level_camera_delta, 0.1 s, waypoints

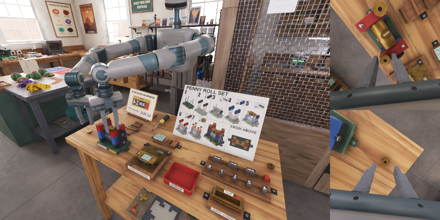R -460 463 744, 0 100 0, -99 1 11, 48. L -253 397 586, 0 100 0, 84 0 55, 36. Base. Camera 538, 0 46 89, 100 1 0

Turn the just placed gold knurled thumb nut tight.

R500500500500500500500 L500500501501375500500 B500500500
